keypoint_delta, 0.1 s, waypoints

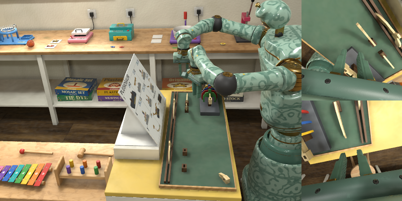R 146 778 1670, 1 100 0, -99 1 11, 24. L 188 777 1419, 1 100 0, -46 0 89, 24. Base. Camera 927, -3 49 87, 100 5 0

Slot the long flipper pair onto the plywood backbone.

R490505473498501499498500498 L486503474496501496504500500 B500500500
